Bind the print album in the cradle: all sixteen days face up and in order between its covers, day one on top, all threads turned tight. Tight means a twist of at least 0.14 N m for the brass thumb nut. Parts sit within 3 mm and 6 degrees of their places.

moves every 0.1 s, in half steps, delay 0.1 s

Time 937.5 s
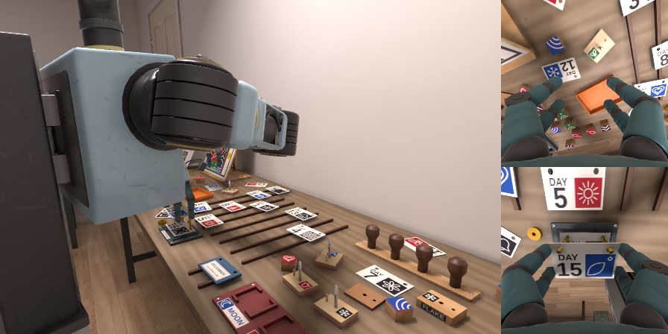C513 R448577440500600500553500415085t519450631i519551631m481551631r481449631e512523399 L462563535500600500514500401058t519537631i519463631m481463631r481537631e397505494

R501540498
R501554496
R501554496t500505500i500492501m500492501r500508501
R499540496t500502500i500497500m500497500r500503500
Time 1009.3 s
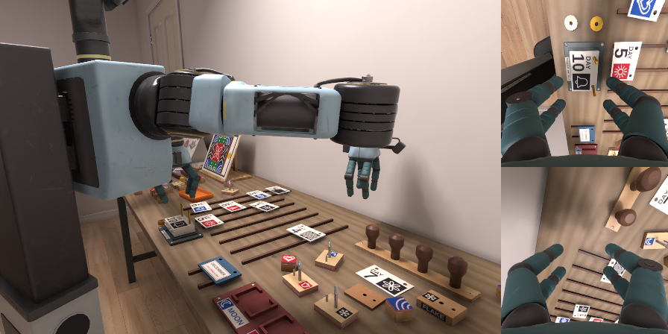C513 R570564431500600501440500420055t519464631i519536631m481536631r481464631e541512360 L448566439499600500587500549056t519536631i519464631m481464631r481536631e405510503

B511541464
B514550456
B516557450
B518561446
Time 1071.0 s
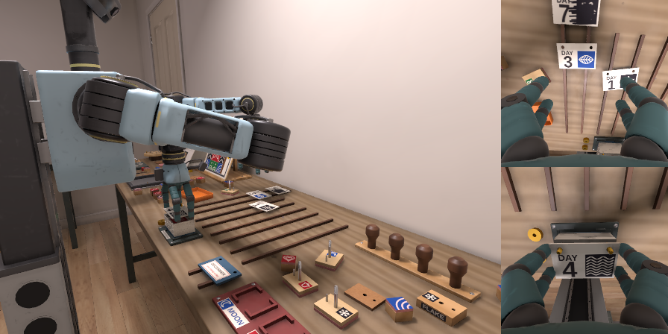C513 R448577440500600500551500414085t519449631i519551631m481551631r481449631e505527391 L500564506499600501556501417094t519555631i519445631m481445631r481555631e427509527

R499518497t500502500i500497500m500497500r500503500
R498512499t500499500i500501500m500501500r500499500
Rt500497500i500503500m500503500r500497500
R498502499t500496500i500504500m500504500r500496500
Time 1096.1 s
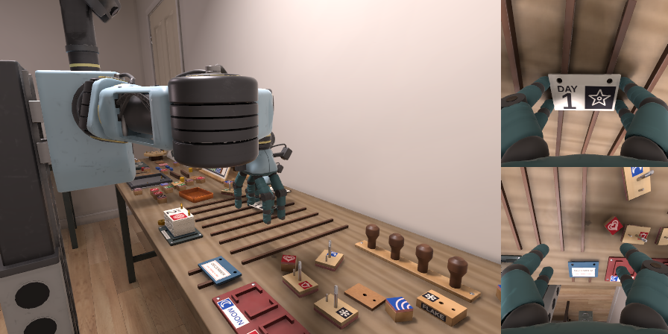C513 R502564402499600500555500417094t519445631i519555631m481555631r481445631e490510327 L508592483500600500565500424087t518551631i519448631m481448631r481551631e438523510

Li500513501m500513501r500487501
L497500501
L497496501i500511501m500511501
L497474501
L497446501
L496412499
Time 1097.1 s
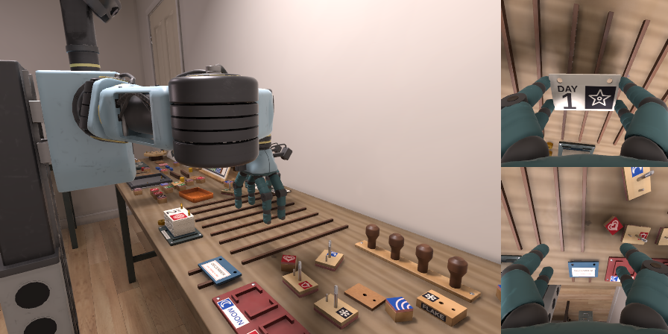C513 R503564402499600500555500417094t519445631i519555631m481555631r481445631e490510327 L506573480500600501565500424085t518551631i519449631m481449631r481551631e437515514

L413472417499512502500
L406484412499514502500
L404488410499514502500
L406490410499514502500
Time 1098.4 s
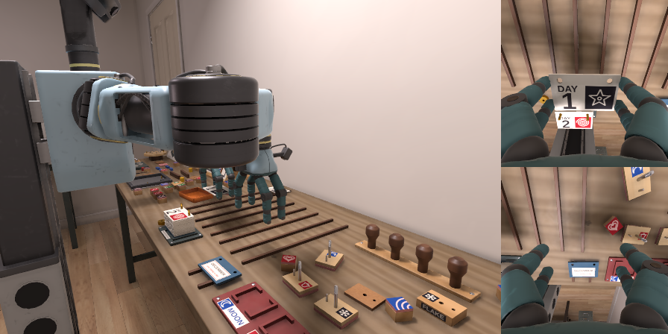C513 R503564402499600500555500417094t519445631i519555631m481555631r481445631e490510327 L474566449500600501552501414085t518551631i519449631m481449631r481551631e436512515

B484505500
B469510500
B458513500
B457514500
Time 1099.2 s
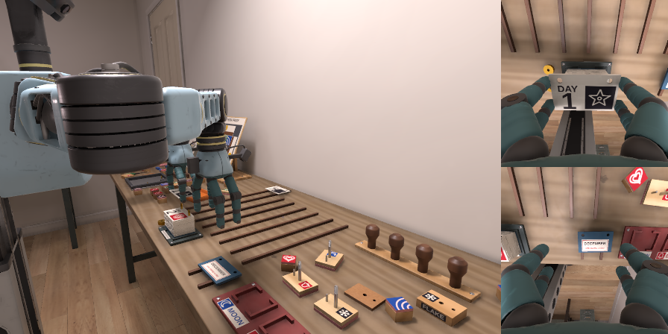C513 R479563396500600500555500417094t519445631i519555631m481555631r481445631e469510322 L451565443501600501552501414085t518551631i519449631m481449631r481551631e415512510

hold
hold
R486494497501500498500
hold
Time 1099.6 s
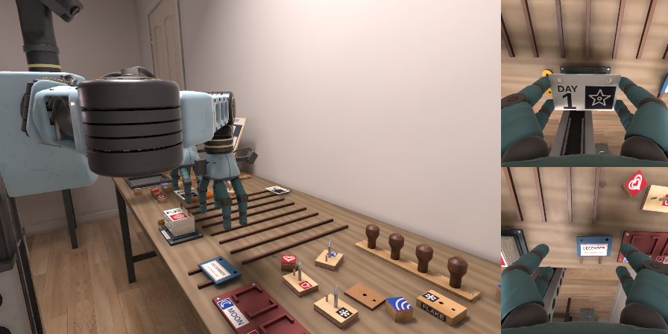C513 R482564397499600500555500417094t519445631i519555631m481555631r481445631e469510322 L454566444500600501552501414085t518551631i519449631m481449631r481551631e415512510

hold
hold
hold
hold
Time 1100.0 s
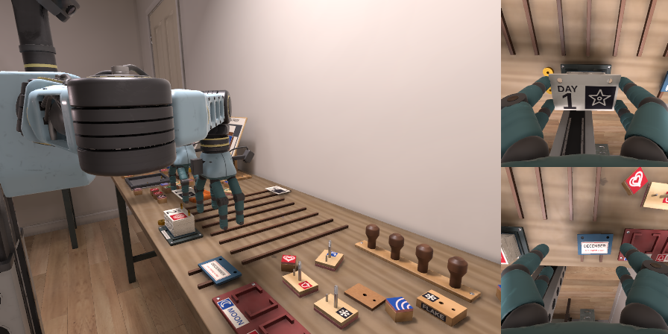C513 R481564397499600500555500417094t519445631i519555631m481555631r481445631e469510322 L453566444500600501552501414085t518551631i519449631m481449631r481551631e415512510

hold
hold
L479510488
L464522477500502500500
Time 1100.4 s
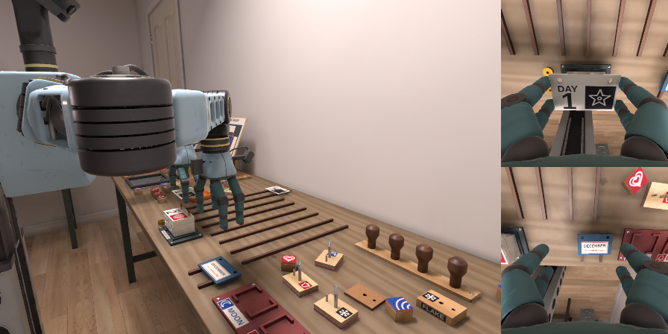C513 R481563397500600500555500417094t519445631i519555631m481555631r481445631e468510322 L453566444500600501552501414085t518551631i519449631m481449631r481551631e415512510

L454532469
L459532473
L471522481
hold
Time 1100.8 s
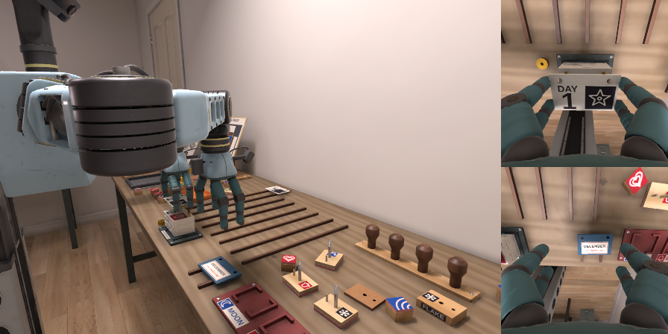C513 R481564397499600500555500417094t519445631i519555631m481555631r481445631e469510322 L447571440500600501551501414085t518551631i519449631m481449631r481551631e416514509

hold
hold
L497500501
L499502504
L502506505
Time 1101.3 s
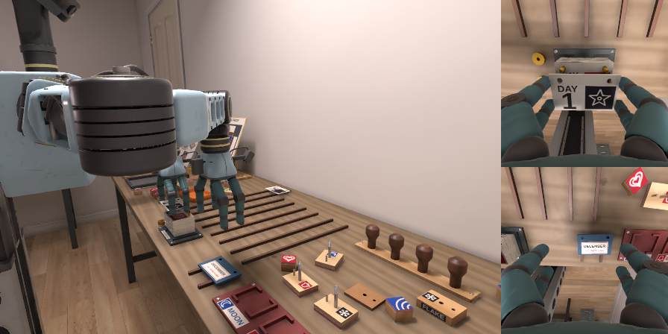C513 R481564397499600500555500417094t519445631i519555631m481555631r481445631e469510322 L445572438500600501551501414085t518551631i519449631m481449631r481551631e416515508

L504506506
L504508506
L502508505
L502510505
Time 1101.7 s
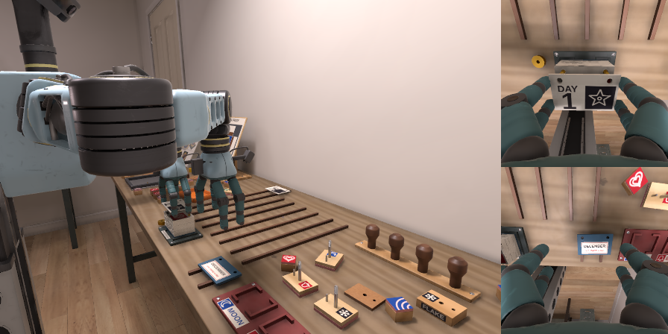C513 R481564397499600500555500417094t519445631i519555631m481555631r481445631e469510322 L446573439500600501551501414085t518551631i519449631m481449631r481551631e416516509

L501510504
L499510502
L497510501
L497512501
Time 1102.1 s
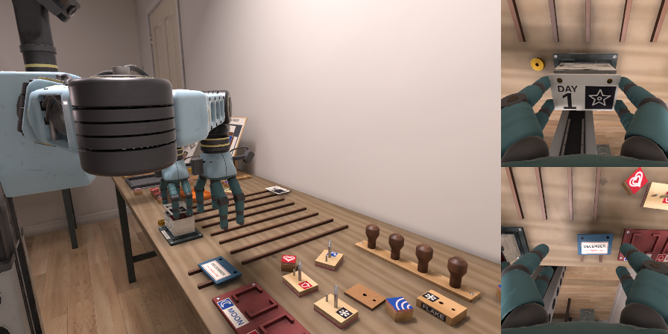C513 R481564397499600500555500417094t519445631i519555631m481555631r481445631e469510322 L447575440500600501551501414085t518551631i519449631m481449631r481551631e416516509

L497512501
L497510501
L497506501
hold
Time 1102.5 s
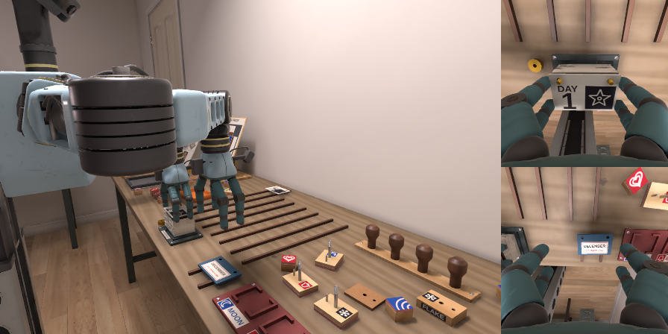C513 R481564397499600500555500417094t519445631i519555631m481555631r481445631e469510322 L447577440500600501551501414085t518551631i519449631m481449631r481551631e415517509

hold
hold
L497504501t500496501i500506501m500506501r500494501
L497506501t500499500i500499500m500499500r500499500
L497506501t500502500i500498500m500498500r500502500
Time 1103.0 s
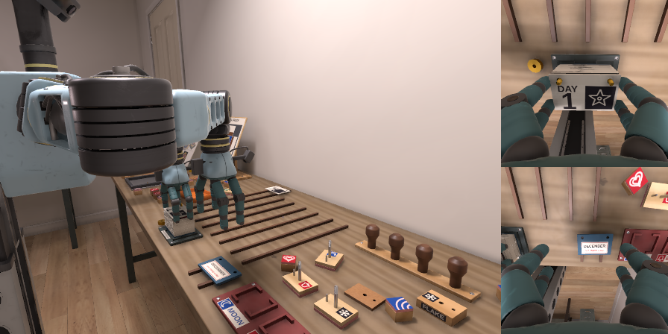C513 R481564397499600500555500417094t519445631i519555631m481555631r481445631e469510322 L447578440500600501551501414085t518551631i519449631m481449631r481551631e415518509

Lt500504500i500496500m500496500r500504500
Lt500504500m500496500r500504500
Li500497500m500497500
L496500499
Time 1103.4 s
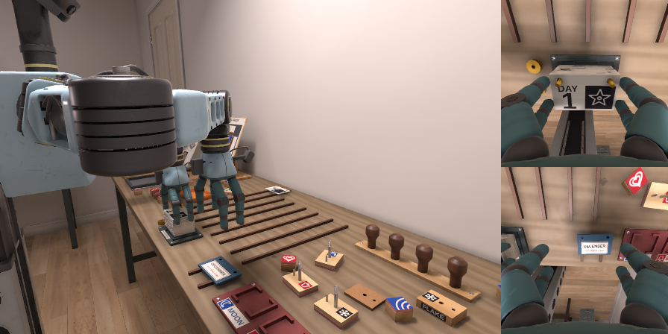C513 R481564397499600500555500417094t519445631i519555631m481555631r481445631e469510322 L447579440500600501551501414093t518555631i519446631m481446631r481554631e415518509

R497502497 L496494499
R495514483 L496472499
R492530468 L498446506500504500500
R491556459 L496430530500522500500
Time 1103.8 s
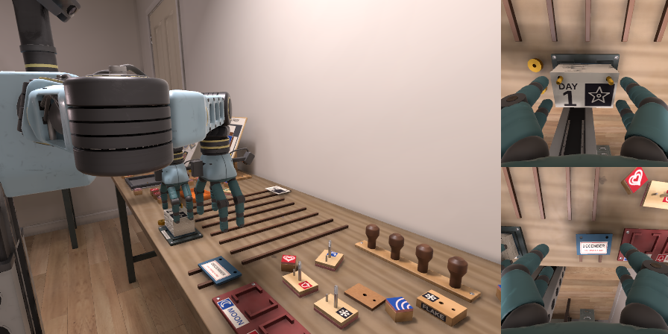C513 R481565395500600500555500417094t519445631i519555631m481555631r481445631e468510321 L447576440500600501551501414095t518555631i519444631m481444631r481555631e415518509

R492576457 L492430561500546500500
R493576470 L488448595500574500500
R495562485 L488472619500592500500t500494500i500506500m500506500r500493500
R495536496 L488488631500602500500t500488500i500512500m500512500r500487500
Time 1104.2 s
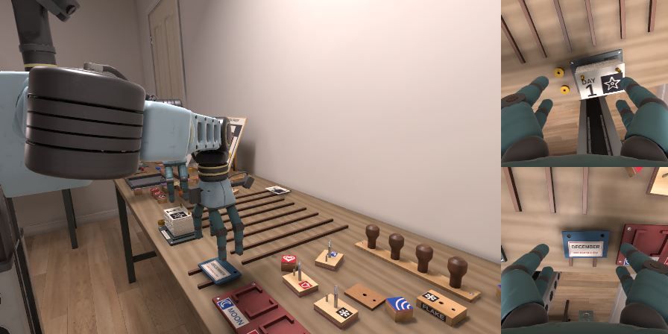C513 R480577389499600500555500417094t519445631i519555631m481555631r481445631e462509316 L446565451501600501523500403095t518555631i519444631m481444631r481555631e411512516

L487494635502604501500t500488500i500512500m500512500r500487500
L486494633502604501500t500488500i500512500m500512500r500487500
L485494628502600501500t500488500i500512500m500512500r500487500
L488496608502586501500t500488500i500512500m500512500r500487500
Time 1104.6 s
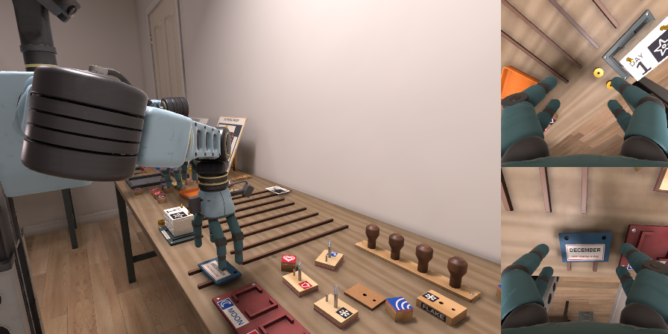C513 R480581388499600500555500417094t519445631i519555631m481555631r481445631e462510316 L444564474501600500462500407068t518541631i519457631m481457631r481541631e395510530

L490498583502566501500t500488500i500512500m500512500r500488500
L494498549502540501500t500488500i500512500m500512500r500488500
Lt500495500i500511500m500511500r500495500
Lt500495500i500505500m500505500r500495500
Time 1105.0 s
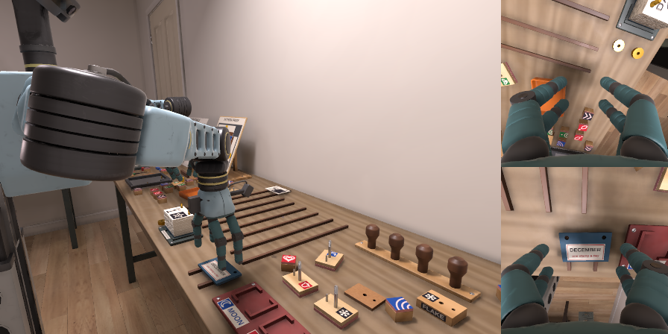C513 R480580389499600500555500417094t519445631i519555631m481555631r481445631e462510316 L443564487501600500431501427040t518527631i519471631m481471631r481528631e383510535

Lt500499500r500499500
L498500499t500495499i500505499m500505499r500494499
R498502499 Lt500499500i500501500m500501500r500499500
R500518500 Lt500496499i500506499m500506499r500495499
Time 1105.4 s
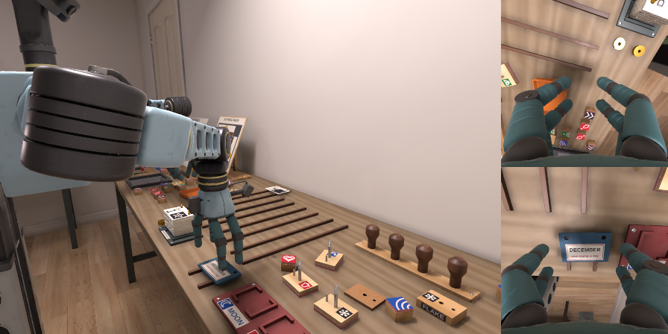C513 R480580388499600500555500417094t519445631i519555631m481555631r481445631e462510316 L443564488501600500431501428031t518523631i519476631m481476631r481524631e383510536

R502536501 Lt500501500i500501500m500501500r500500501
R500552500
R500554500
R498540499
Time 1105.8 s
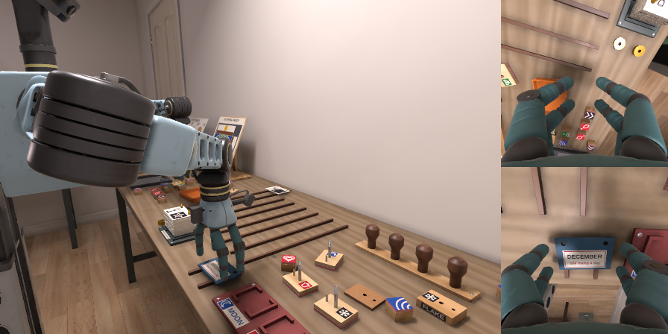C513 R481587388499600500555500417094t519445631i519555631m481555631r481445631e463511317 L443564488501600500431501428029t518523631i519478631m481478631r481523631e383510536

R498522499
hold
Lm500499500
hold
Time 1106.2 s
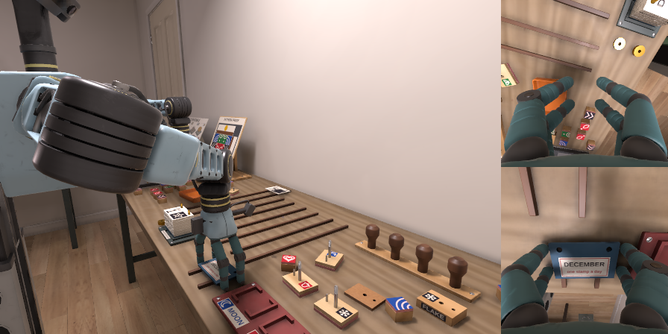C513 R480591388499600500555500417094t519445631i519555631m481555631r481445631e464513318 L443564488501600500431501428029t518523631i519478631m481478631r481524632e383510536

Rt500505500i500495500m500495500r500505500
Rr500509500
R499498502t500505500r500504500
Rt500501500i500499500m500499500r500499500
Rt500504501i500494501m500494501r500504501
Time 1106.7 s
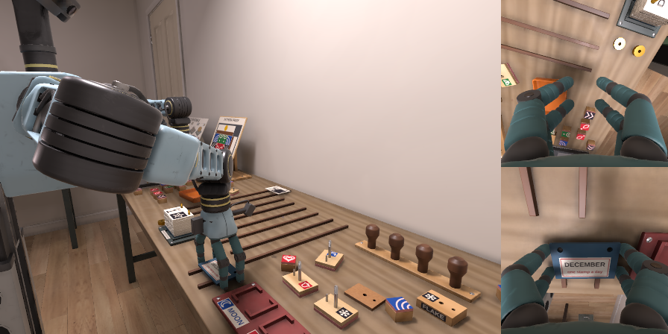C513 R481591388499600500555500417087t519449631i519553631m481553631r481449631e464513318 L443564488501600500431501428029t518523631i519478631m481477631r481524632e383510536

Rt500507501i500488501m500489501r500511501
Rt500509501i500486501m500486501r500513501
Rm500487501
Rm500488501
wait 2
R498474499
R497446501
R494412504
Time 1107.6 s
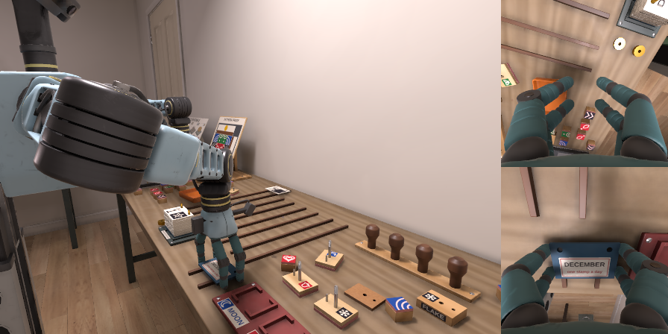C513 R481590389499600500555500417085t519450631i519551631m481551631r481450632e464513318 L443564488501600500431501428029t518523631i519478631m481477631r481524632e383510536

R489396513
R469408540
R450434570500502500500
R434466591e575528577
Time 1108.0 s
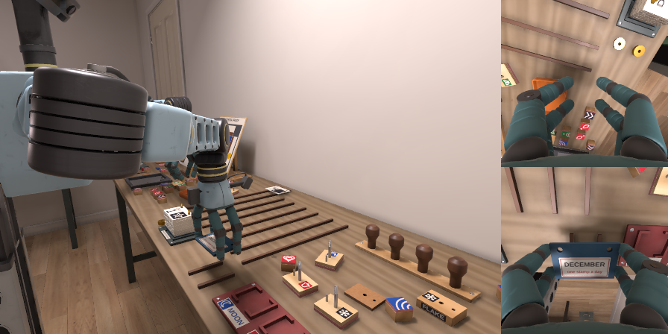C513 R479575391500600500555500417085t519450631i519551631m481551631r481450632e463510317 L443564487501600500431501428029t518523631i519478631m481477631r481524632e383510536

R427486601499504502500
R423496605
R423498607
R423498607500502500500
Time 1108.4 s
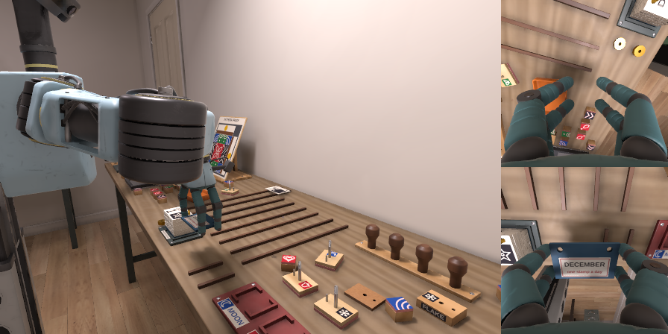C513 R467570408500600499554500416085t519450631i519551631m481551631r481450632e477516332 L443564488501600500431501428029t518523631i519478631m481477631r481524632e383510536

R423500607502504501500
R421500604
R425500599
R438502582502502501500
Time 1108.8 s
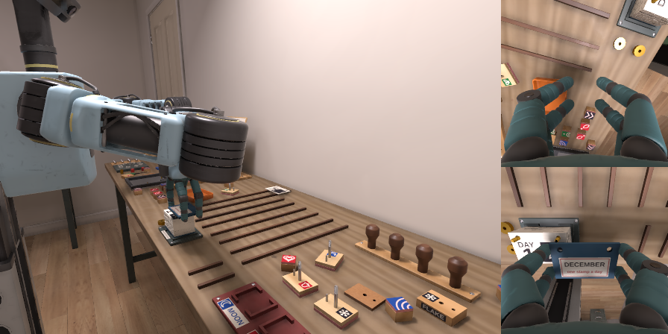C513 R454571426500600499552500415085t519450631i519551631m481551631r481450632e486522357 L443564488501600500431501428029t518523631i519478631m481477631r481524632e383510536

R454506560
R474506533
hold
R497500501
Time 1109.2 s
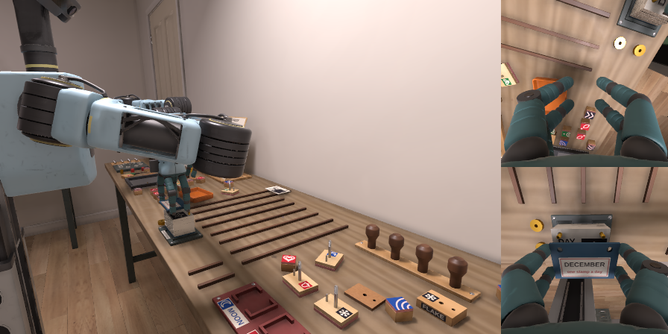C513 R445571438500600499551500414085t519450631i519551631m481551631r481450632e486525374 L443564488501600500431501428029t518523631i519478631m481477631r481524632e383510536

hold
hold
hold
hold
hold
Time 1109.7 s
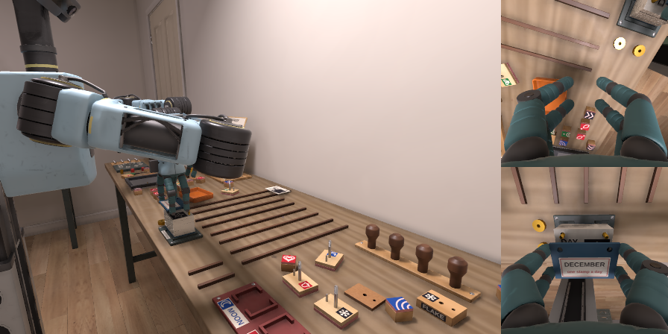C513 R445571439499600500551500414085t519450631i519551631m481551631r481450632e486525375 L443564488501600500431501428029t518523631i519478631m481477631r481524632e383510536

R501500496
hold
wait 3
R500500500
R501502503
